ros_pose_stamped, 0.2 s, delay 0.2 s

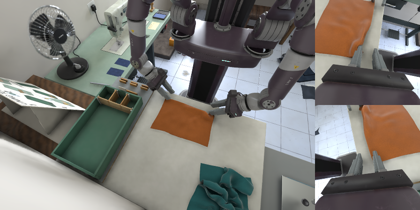R 369 -137 30, 9 71 -70, 99 -13 0, 32. L 374 82 31, 4 -72 -69, -100 -5 0, 32. Base. Camera 814 15 657, -49 -25 -84, -39 92 -4
right_pose: {position: {x: 0.3693, y: -0.1372, z: 0.0295}, orientation: {x: -0.691, y: -0.608, z: -0.292, w: 0.258}}
right_gripper: {position: 0.0324}
left_pose: {position: {x: 0.3742, y: 0.0822, z: 0.0313}, orientation: {x: 0.668, y: -0.634, z: 0.283, w: 0.270}}
left_gripper: {position: 0.0321}
base: {forward: 0.0000, left: 0.0000, turn_left: 0.000}

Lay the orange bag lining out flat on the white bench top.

right_pose: {position: {x: 0.3702, y: -0.1369, z: 0.0315}, orientation: {x: -0.691, y: -0.609, z: -0.290, w: 0.260}}
left_pose: {position: {x: 0.3740, y: 0.0825, z: 0.0329}, orientation: {x: 0.667, y: -0.634, z: 0.281, w: 0.271}}
